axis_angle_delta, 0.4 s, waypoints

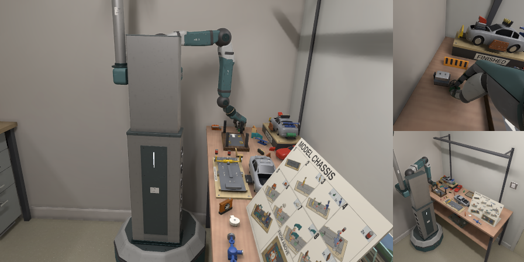R 278 -457 21, 46 -1 -89, -23 -97 -11, 1, tips 15 36 123, 16 60 125, 6 44 67. Base. Camera -1356 -274 539, 95 5 -32, 6 -100 3

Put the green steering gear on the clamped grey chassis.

position: -0.1 0.6 4.4; rotation: 0.18 0.65 0.74 10.4; gripper: 0.0; thumb: 0.1 1.0 -0.3; index: 0.1 -1.0 -0.3; middle: 0.0 0.0 -0.3
base: 0.0 0.0 0.0
